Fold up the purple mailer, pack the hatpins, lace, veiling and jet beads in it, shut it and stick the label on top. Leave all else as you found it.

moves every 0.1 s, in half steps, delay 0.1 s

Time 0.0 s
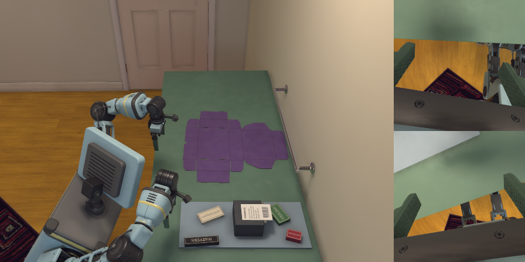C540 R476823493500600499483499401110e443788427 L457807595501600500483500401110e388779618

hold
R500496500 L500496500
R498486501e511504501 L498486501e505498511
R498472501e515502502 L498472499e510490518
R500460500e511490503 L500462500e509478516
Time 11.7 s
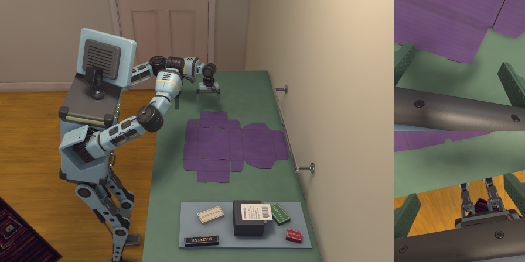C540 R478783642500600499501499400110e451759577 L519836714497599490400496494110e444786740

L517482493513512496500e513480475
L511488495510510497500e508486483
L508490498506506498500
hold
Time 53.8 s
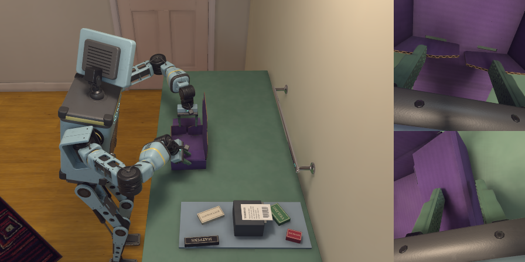C540 R493840598554579531503535406043e436785508 L490839665502600493400502498083e446780735

R510528518477500499500
R511526503470500498500
R512528497471500500497
R513532494473502500500
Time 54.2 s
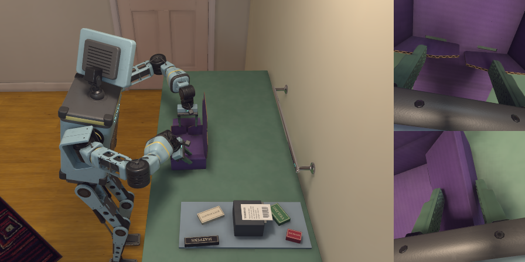C540 R494845601554582518504519402043e444784517 L490839665502600493400502498082e446780735

R511534495475502499500
R510534491475502501500
R506530492479500500500
R505520494487500500500
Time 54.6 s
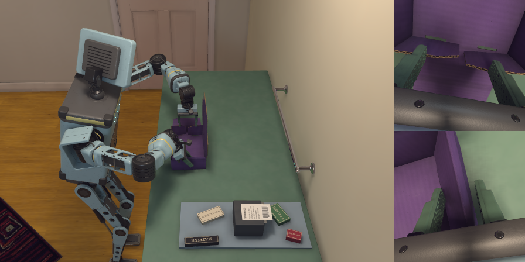C540 R495851600554584503503502400040e449784525 L490839665502600493400502498082e446780735

R503508497496500499503
Re499492504
hold
hold
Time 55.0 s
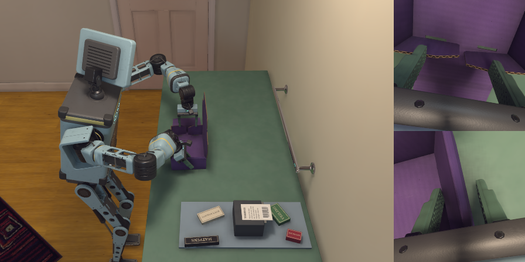C540 R496853599555584501504498400044e450784527 L490839665502600493400502498082e446780735

hold
R506504498494498502460
R510506497488496501460
R509504495492498500463
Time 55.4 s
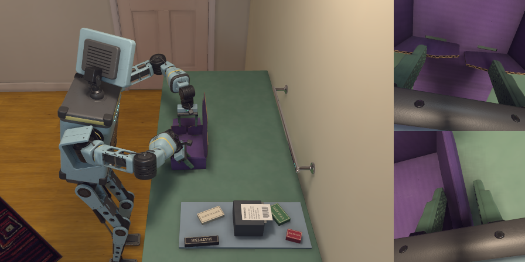C540 R496853599554584499505496400030e450783528 L490839665502600493400502498082e446780735

R507502489496500499500
hold
hold
hold
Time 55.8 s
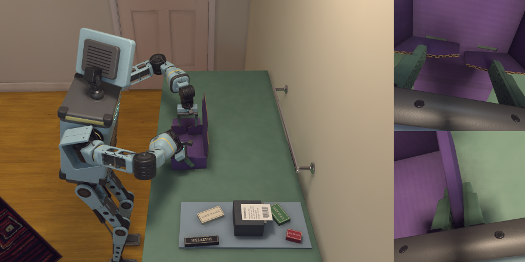C540 R496853598554584500507496400011e450783528 L490839665502600493400502498083e446780735

R503514497494504500497 L498504501
R504524499 L501482504499498504497
R504528499 L503474516501486502500
R501534498492504500507 L501480533501472502500
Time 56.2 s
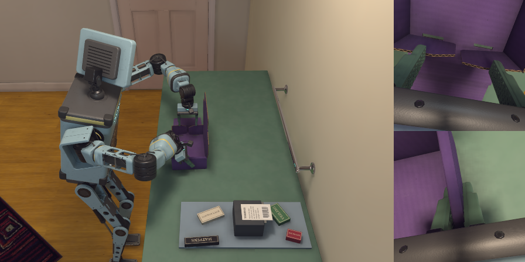C540 R497854599555584501506497400011e450784527 L490836666501600493400501497080e446780735

R501538496 L500494542502464501497
R501536496494502500507 L500496542502464501500e480488525
R501534498494500500500 L499494540502464501497
L501492539502464501500
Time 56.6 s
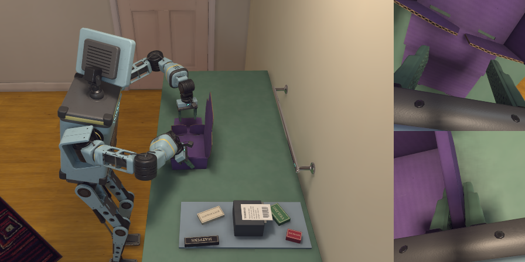C540 R497855599554584499506495400013e450785528 L489834675502600495404501471073e442777740

L502494541503464503497
L502496543503464503500
L500496544502464501497
L500498542502464501500
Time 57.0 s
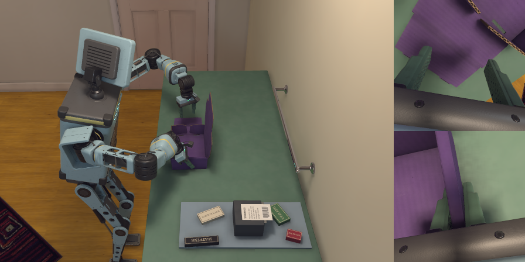C540 R497856599554584499506495400012e450785528 L489833684502600497415501447067e438777745

L500502542502464501497
L500508542502464501500
L500514544504466501497e482498518
L500518544504466501500
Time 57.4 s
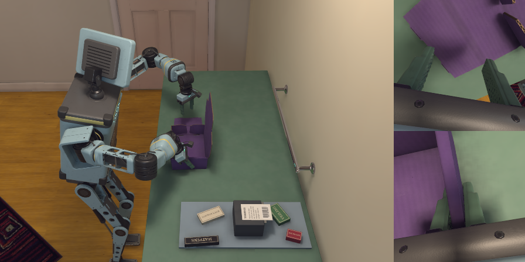C540 R497856599554584499506495400013e450785528 L488833693503600499433501426061e434777750

L500520542502464501497
L500520544502464501500
L500520544502464501497
L500520544502464501500
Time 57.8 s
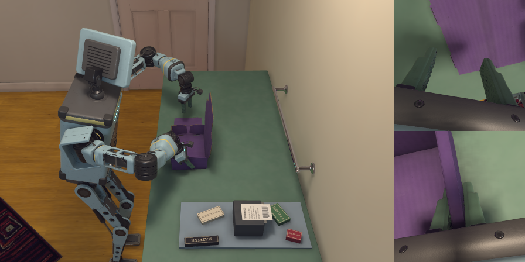C540 R497856599553585499506495400013e450785528 L488837702502600502454503411055e430778754

L499522540502464501497
L500528535502464501500
L501542525502464501497e495508506
L501556516503466503500
